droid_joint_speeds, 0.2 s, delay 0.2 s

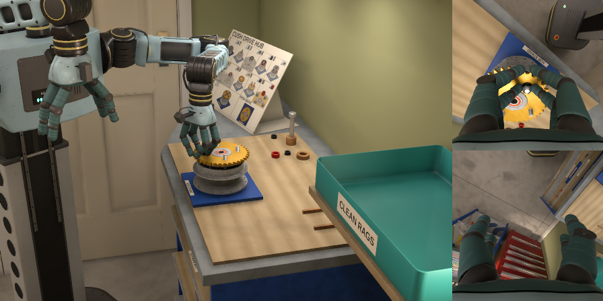R joints 132 17 -126 49 -47 102 114, 560 -193 372, 0 0 -100, 0 100 0, 112, tips 19 -66 131, 19 66 131, -19 66 131, -19 -66 131. L joints 76 62 -73 117 -91 94 -119, 423 225 134, 0 -7 -100, -99 -12 1, 6, tips 19 11 129, 19 -11 129, -19 -16 130, -19 13 131. Torso joints 717. Base. Camera 1506 -718 785, -66 63 -41, 69 72 0

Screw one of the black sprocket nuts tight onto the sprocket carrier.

[0.00, -0.02, 0.00, -0.01, 0.00, 0.00, 0.02, 0.00, 0.000, 0.000, 0.000, 0.000, 0.000, 0.000, 0.000, 0.000, 0.000, 0.000, 0.000, 0.000, -0.01, 0.03, 0.00, 0.01, 0.00, -0.01, -0.02, 1.00, 0.000, 0.039, 0.035, 0.000, -0.057, 0.061, 0.000, -0.040, 0.060, 0.000, 0.038, 0.058, 0.000, 0.000, -0.001, 0.00]
